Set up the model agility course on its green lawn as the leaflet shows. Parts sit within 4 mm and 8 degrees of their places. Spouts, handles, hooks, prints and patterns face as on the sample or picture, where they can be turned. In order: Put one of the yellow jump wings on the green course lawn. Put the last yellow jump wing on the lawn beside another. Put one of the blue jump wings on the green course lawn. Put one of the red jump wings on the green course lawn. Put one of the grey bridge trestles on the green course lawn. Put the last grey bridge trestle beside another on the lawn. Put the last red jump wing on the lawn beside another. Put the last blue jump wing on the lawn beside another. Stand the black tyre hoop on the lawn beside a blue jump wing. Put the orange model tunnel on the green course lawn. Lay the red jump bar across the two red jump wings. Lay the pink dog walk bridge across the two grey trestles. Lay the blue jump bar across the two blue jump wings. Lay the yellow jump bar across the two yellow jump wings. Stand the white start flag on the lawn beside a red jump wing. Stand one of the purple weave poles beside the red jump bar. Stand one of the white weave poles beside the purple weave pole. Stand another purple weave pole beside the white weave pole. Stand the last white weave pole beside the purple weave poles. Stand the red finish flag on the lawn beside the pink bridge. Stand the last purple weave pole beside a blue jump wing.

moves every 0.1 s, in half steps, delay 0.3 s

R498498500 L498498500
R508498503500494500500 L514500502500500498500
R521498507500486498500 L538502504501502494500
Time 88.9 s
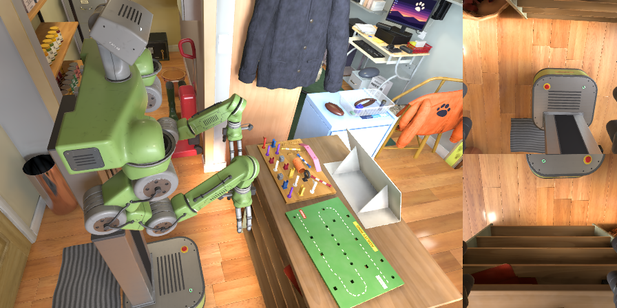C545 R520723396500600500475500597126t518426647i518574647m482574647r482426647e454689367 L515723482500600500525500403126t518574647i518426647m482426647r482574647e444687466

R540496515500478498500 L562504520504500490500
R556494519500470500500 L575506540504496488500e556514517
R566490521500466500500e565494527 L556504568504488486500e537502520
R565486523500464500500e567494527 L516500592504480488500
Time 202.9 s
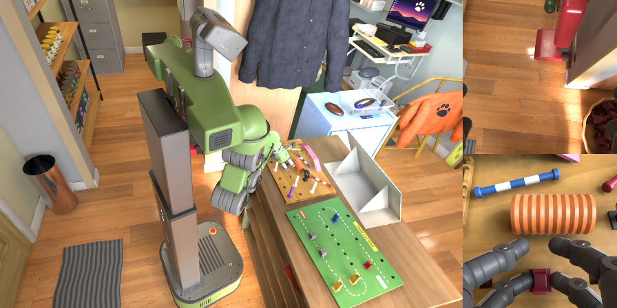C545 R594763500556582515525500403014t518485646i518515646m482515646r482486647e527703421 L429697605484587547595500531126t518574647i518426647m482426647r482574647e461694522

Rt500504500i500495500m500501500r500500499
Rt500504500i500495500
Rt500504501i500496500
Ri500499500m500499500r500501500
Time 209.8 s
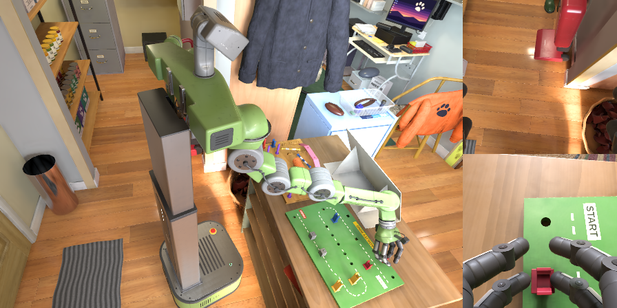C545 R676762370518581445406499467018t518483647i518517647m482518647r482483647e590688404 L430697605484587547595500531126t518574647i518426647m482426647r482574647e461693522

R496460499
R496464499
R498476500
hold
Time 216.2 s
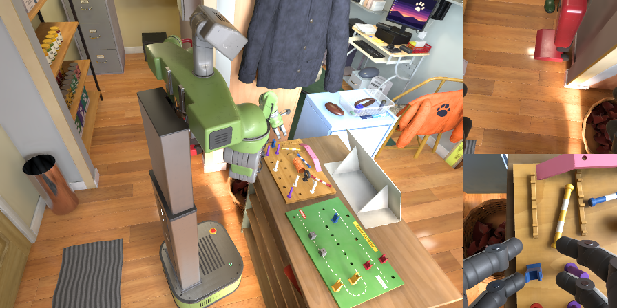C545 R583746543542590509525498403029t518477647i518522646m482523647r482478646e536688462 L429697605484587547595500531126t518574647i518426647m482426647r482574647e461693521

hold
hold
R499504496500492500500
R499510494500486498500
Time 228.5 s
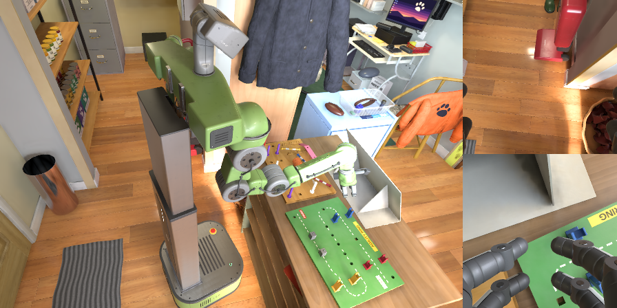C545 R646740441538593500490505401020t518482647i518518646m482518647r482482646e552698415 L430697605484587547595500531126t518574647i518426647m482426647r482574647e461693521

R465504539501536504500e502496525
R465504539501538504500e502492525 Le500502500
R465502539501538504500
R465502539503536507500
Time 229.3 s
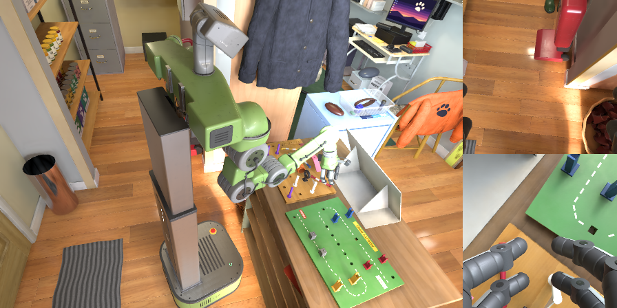C545 R631741458527595484440504420021t518481647i518518646m482518647r482482646e551696425 L429697605484587547595500531126t518574647i518426647m482426647r482574647e461693521

R465502539503536505500
R465502539503536505500
R466504537501538506500
R466508535501536506500
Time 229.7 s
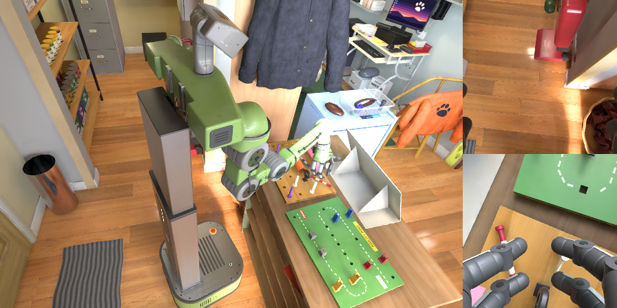C545 R624742466520596478421503439021t518481647i518518646m482518647r482481646e552694431 L429697605484587547595500531126t518574647i518426647m482426647r482574647e461693521

R474520526501526504500
R483530518502516502500
R491522507502508500500
hold
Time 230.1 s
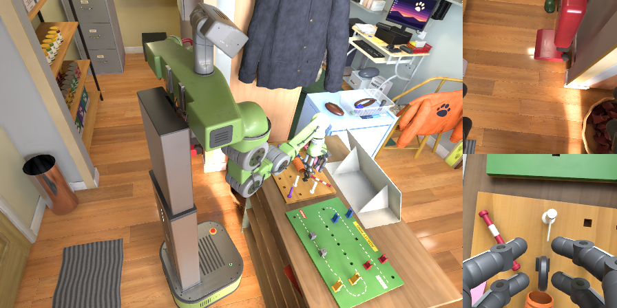C545 R617744474510596475408500461021t518481647i518518646m482518647r482481646e554692437 L429697605484587547595500531126t518574647i518426647m482426647r482574647e461693521

hold
hold
hold
hold
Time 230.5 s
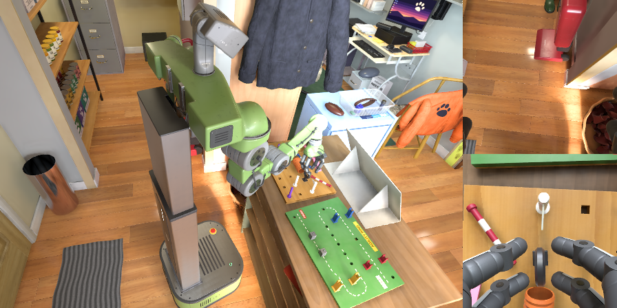C545 R615747476509597475406500466021t518481647i518518646m482518647r482481646e554694438 L429697605484587547595500531126t518574647i518426647m482426647r482574647e461693521

R501512496
R501522496
R501526496
R500522498
R498514498
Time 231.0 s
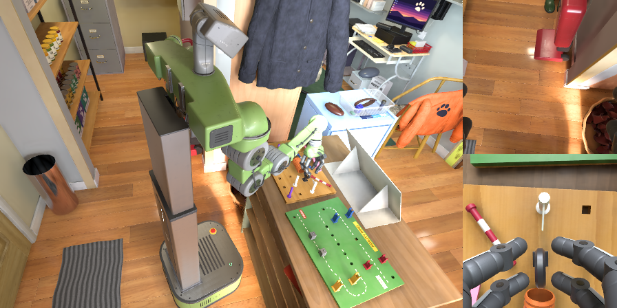C545 R615749476509597475406500466021t518481647i518518646m482518647r482481646e554695438 L429697605484587547595500531126t518574647i518426647m482426647r482574647e461693521

R498506498
hold
Rt500503500i500498500m500497500r500502500
Rt500505500i500496500m500495500r500504500
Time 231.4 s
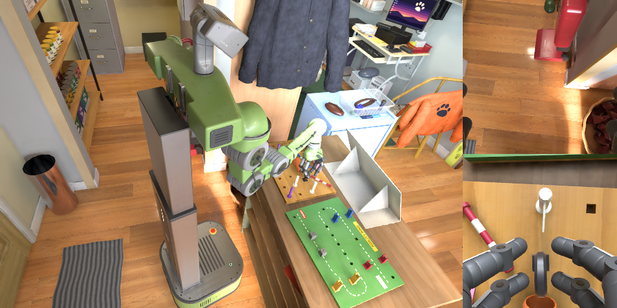C545 R615753476509597475406500466021t518481647i518518646m482518647r482481646e554697438 L429697605484587547595500531126t518574647i518426647m482426647r482574647e461693521

Rt500505500i500496500m500495500r500504500
Rt500505500i500496500m500495500r500504500
Rt500505500i500495500m500495500r500505500
Rt500505500m500495500
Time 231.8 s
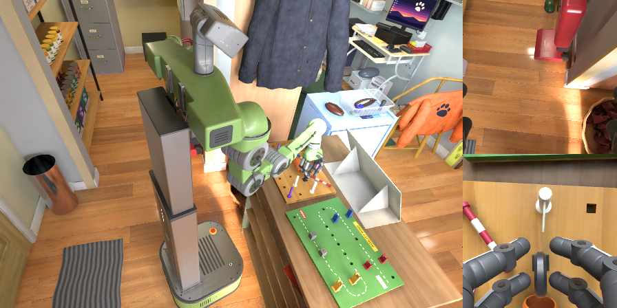C545 R615753476509597476406500466015t518485647i518516646m482515647r482484646e554697438 L429697605484587547595500531126t518574647i518426647m482426647r482574647e461693521

Rt500505500i500495500m500499500r500499500
Rt500505500i500495500m500500499r500499500
Rt500504500i500495500
Ri500495500
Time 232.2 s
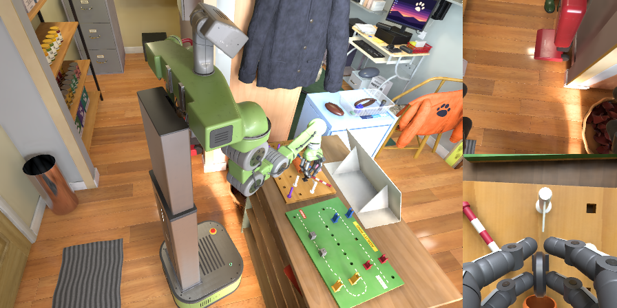C545 R615753476509597476406500466004t518491647i518511646m482512647r482487647e554697438 L429697605484587547595500531126t518574647i518426647m482426647r482574647e461693521

Rt500505497i500493497m500491497r500509497
Rt500507496i500491495m500489496r500511496
Rt500503498i500496497m500494498r500506498
R498496498r500505498
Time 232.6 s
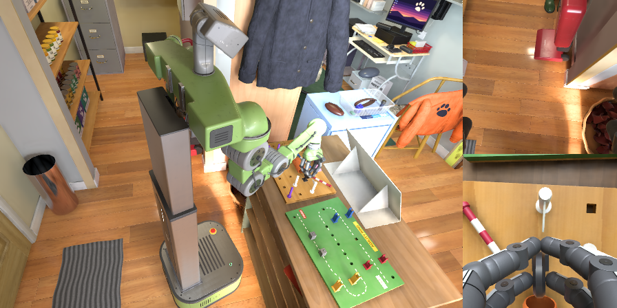C545 R615753476509597476406500466000t518494647i518508647m482512646r482485647e554697438 L429697605484587547595500531126t518574647i518426647m482426647r482574647e461693521

R498480498
R500460498
R500436498
R501416496
R501402494i500496499
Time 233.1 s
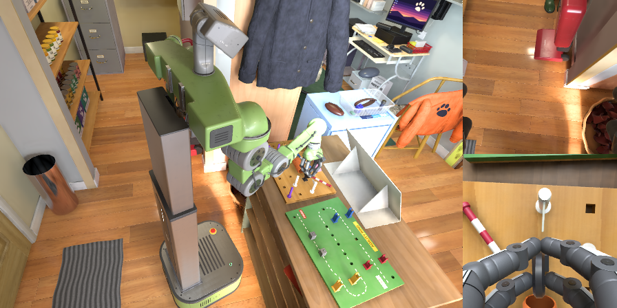C545 R615752476509597476406500466000t518495646i518508646m482511646r482486647e554697438 L429697605484587547595500531126t518574647i518426647m482426647r482574647e461693521

R506402489t500502499
R528424464
R549454437i500496498
R556478416
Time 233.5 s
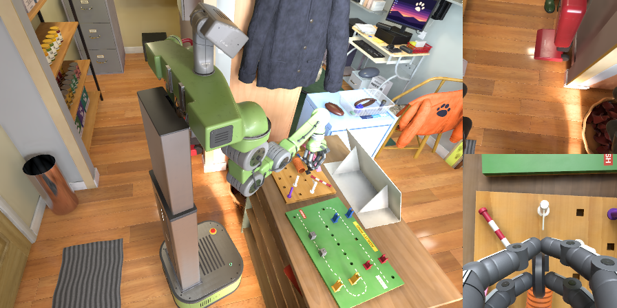C545 R616736476509597476406500466000t518495646i518508646m482511646r482486647e555688438 L429697605484587547595500531126t518574647i518426647m482426647r482574647e461693521

R551488407
R538494399
R523494396
R507494394
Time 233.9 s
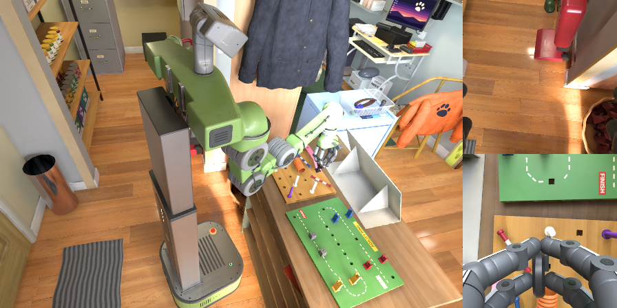C545 R624724465509597476406500466000t518495646i518507646m482511646r482486647e558681434 L429697605484587547595500531126t518574647i518426647m482426647r482574647e461693521

R496500398
R491528416e480536462 Le500498500
R492558438
R496586465498502502500
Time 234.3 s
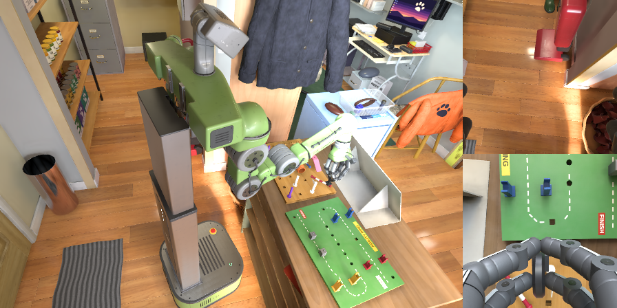C545 R630723444509597476406500466000t518495646i518508646m482511646r482486647e558682424 L429697605484587547595500531126t518574647i518426647m482426647r482574647e461693521

R498592488
R498584498
R498560500
R498530500
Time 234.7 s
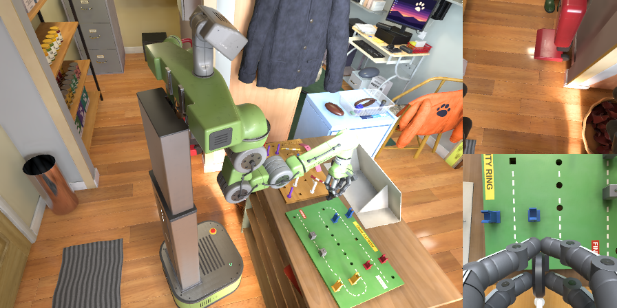C545 R629734431509597476406500466000t518495646i518508646m482511646r482486647e554691418 L429697605485587547595500531126t518574647i518426647m482426647r482574647e461693521

hold
hold
R498500498i500497498
hold
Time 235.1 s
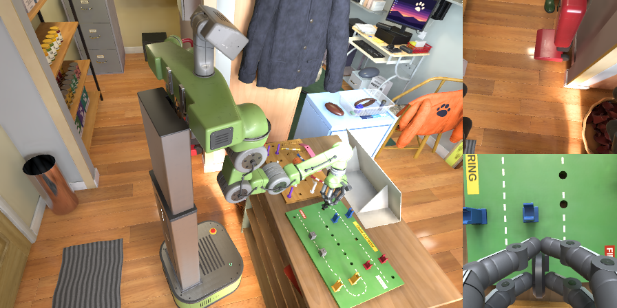C545 R629747431508597475406499467000t518495646i518508646m482511646r482486647e553699418 L429697605484587547595500531126t518574647i518426647m482426647r482574647e461693521

R497504495502498498500
R497508493505496497500i500497499
R497512491
R499514494
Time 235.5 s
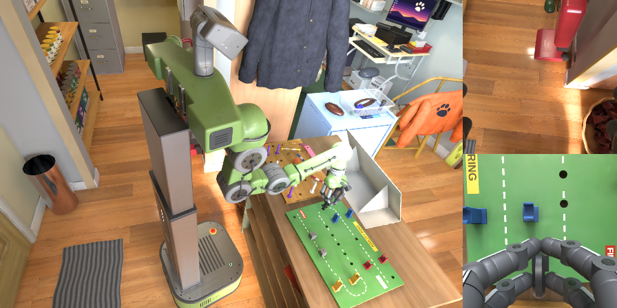C545 R628747431508597475406500467000t518495646i518508646m482511646r482486647e553699418 L429697605484587547595500531126t518574647i518426647m482426647r482574647e461693521

R498514498500500498500
R500514500i500496499
hold
R498502498
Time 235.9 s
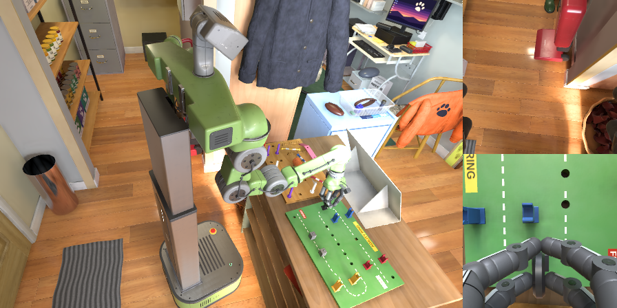C545 R628750430510597477406501465000t518495646i518508646m482511646r482486647e551701417 L429697605484587547595500531126t518574647i518426647m482426647r482574647e461693521

hold
hold
hold
hold
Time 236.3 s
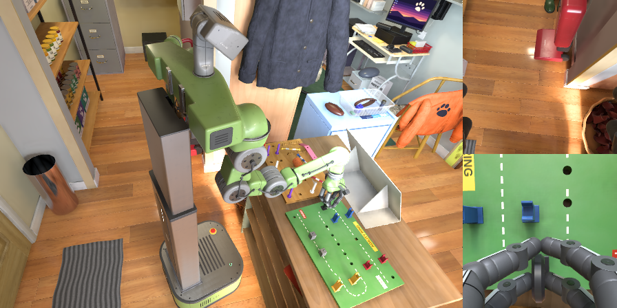C545 R628752430511597477406502465000t518495646i518508646m482509646r482488646e550702417 L429697605484587547595500531126t518574647i518426647m482426647r482574647e461693521

Rt500501499i500498499m500499500r500501500
Rt500495500i500503500m500504501r500497501
Rt500490500i500508500m500509501r500493501
Rt500489500i500509500m500510501r500492501
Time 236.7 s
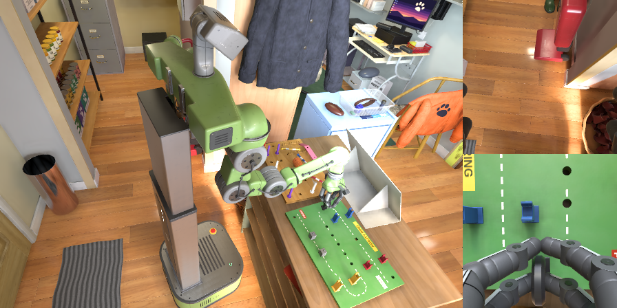C545 R628751430511597477406502465000t518495646i518508646m482507645r482491645e550702417 L429697605484587547595500531126t518574647i518426647m482426647r482574647e461693521

Rm500507501
hold
R500494498
R500484498
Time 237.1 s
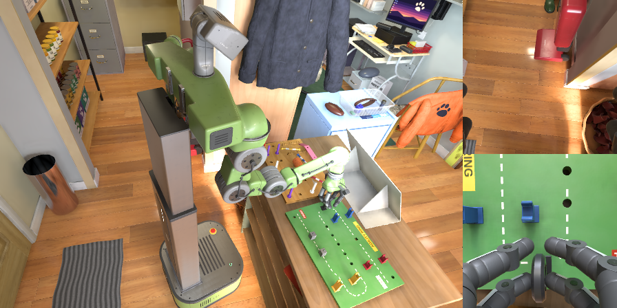C545 R628751430511597477406502465012t518486646i518514646m482514646r482485646e550702417 L429697605484587547595500531126t518574647i518426647m482426647r482574647e461693521

R500474500
R500474500
R500480500
R498490498
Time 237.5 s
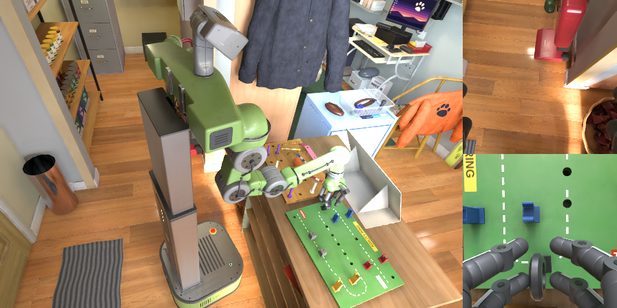C545 R628750430511597477406502465019t518482646i518517646m482517646r482482646e550701417 L429697605484587547595500531126t518574647i518426647m482426647r482574647e461693521

hold
hold
Rt500504500i500496500m500496500r500505500
hold
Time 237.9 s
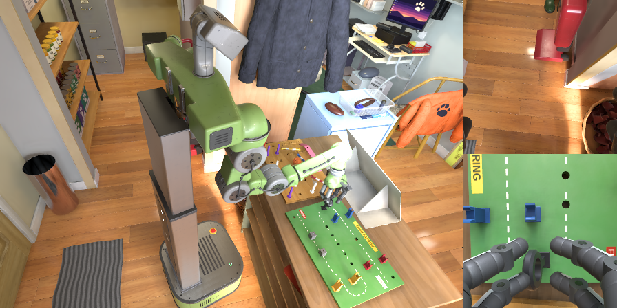C545 R628746430511597477406502465019t518482646i518517646m482517646r482482646e551699417 L429697605484587547595500531126t518574647i518426647m482426647r482574647e461693521

Ri500496500m500495500
Rt500504500i500496500m500495500r500505500
Ri500496500m500495500r500505500
Rt500504500i500496500m500495500r500505500
Rt500504500i500496500m500495500r500505500
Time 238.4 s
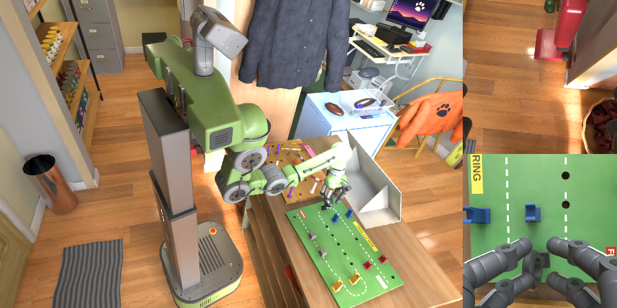C545 R628746430511597477406502465012t518486646i518514646m482513646r482486647e551699417 L429697605484587547595500531126t518574647i518426647m482426647r482574647e461693521

Ri500496500m500495500r500504500
Rt500504500i500496500r500504500
Rt500504500i500496500
R498510498t500503499i500495498m500493497r500505498
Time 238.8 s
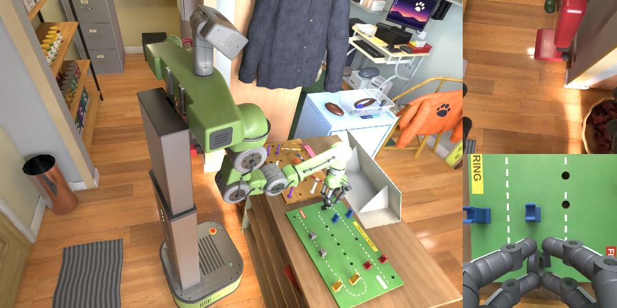C545 R628746430511597477406502465002t518491646i518509646m482507647r482492646e551699417 L429697605484587547595500531126t518574647i518426647m482426647r482574647e461693521

R499520496t500511494i500482490m500480489r500518491
R499532496t500506497i500489495m500487494r500510496
R497542493t500502499i500495498m500493497r500503500
R495544493
